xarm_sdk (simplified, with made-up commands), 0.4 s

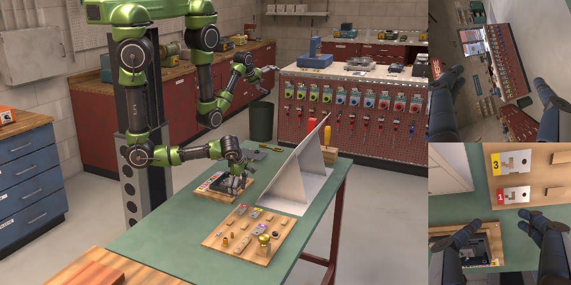R 359 20 946, 0 0 -100, -1 -100 0, 62, tips 0 -40 145, 12 39 147, -12 39 147. L 234 659 1267, 48 82 -32, -35 -15 -92, 120, tips 0 69 145, 12 -68 147, -12 -68 147. Base. Camera 1015 -1283 1760, -47 80 -38, 87 50 -3
right.set_servo_cartesian([359.1, 20.2, 946.4, -179.9, 0.0, -0.6])
right.set_gripper_position(420)
right.move_thumb(0.0, -40.0, 145.2)
right.move_index(11.5, 39.4, 146.6)
right.move_middle(-11.5, 39.3, 146.5)
left.set_servo_cartesian([233.6, 658.9, 1266.7, -108.9, 12.2, -34.7])
left.set_gripper_position(811)
left.move_thumb(0.0, 69.4, 145.4)
left.move_index(11.5, -68.0, 147.0)
left.move_middle(-11.5, -68.1, 147.0)
base.move(0.0, 0.0, 0.0)

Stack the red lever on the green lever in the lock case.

right.set_servo_cartesian([390.1, -15.1, 926.7, -180.1, 0.1, -0.1])
right.set_gripper_position(424)
right.move_thumb(0.0, -40.3, 145.2)
right.move_index(11.5, 39.7, 146.6)
right.move_middle(-11.5, 39.7, 146.6)
left.set_servo_cartesian([233.9, 658.7, 1266.7, -108.9, 12.2, -34.6])
left.move_index(11.5, -67.8, 147.1)
left.move_middle(-11.5, -67.9, 147.0)
